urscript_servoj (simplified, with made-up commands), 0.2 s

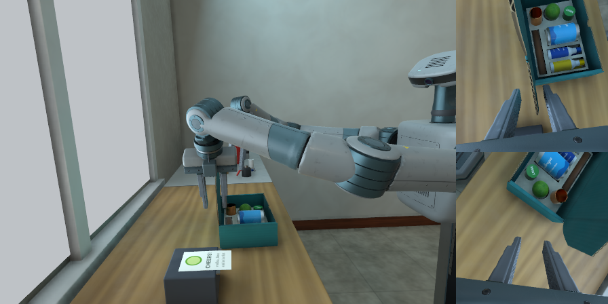R joints 92 34 -63 78 -90 102 -73, 721 -208 981, 13 24 -96, 87 44 23, 40. L joints 98 22 -73 47 -78 99 -61, 785 172 977, 0 -37 -93, -100 0 0, 40. Torso joints 536. Base. Camera 726 884 1248, 2 -98 -18, -100 -1 -5
right: servoj([1.6054, 0.5870, -1.1016, 1.3581, -1.5637, 1.7849, -1.2714])
right: rq_move(176)
left: servoj([1.7040, 0.3853, -1.2794, 0.8160, -1.3671, 1.7240, -1.0634])
left: rq_move(175)
set_torso([0.536])
set_base([0.000, 0.000, 0.0000])

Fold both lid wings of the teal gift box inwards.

right: servoj([1.6245, 0.5321, -1.0929, 1.1009, -1.5203, 1.8115, -1.1703])
left: servoj([1.7039, 0.3853, -1.2793, 0.8150, -1.3667, 1.7246, -1.0642])
set_base([0.000, 0.000, -0.0002])
